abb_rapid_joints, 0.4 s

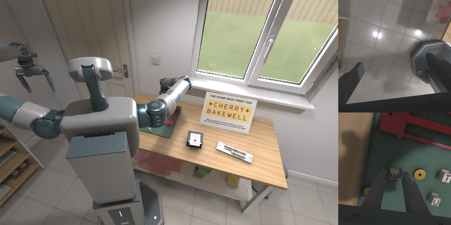R joints 82 38 -114 62 -81 61 -47, 710 -390 45, 0 0 -100, -94 34 0, 32. L joints -18 122 24 113 120 -81 32, 475 440 456, 0 0 -100, 0 -100 0, 128. Torso joints 795. Base. Camera -543 -174 1112, 72 -16 -67, -18 -98 4
T_ROB_R: MoveAbsJ [81.6,37.8,-114.4,61.7,-81.2,60.7,-47.0], vmax, fine, tool0;
T_ROB_R: g_MoveTo 31.7;
T_ROB_L: MoveAbsJ [-17.5,122.2,24.1,112.7,119.7,-81.5,32.3], vmax, fine, tool0;
T_ROB_L: g_MoveTo 128.0;
Set_torso [795.2];
Set_base [0.0,0.0,0.0];

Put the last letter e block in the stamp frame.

T_ROB_R: MoveAbsJ [80.1,37.1,-114.1,59.9,-81.1,59.8,-47.8], vmax, fine, tool0;
Set_base [0.0,-0.1,0.0];
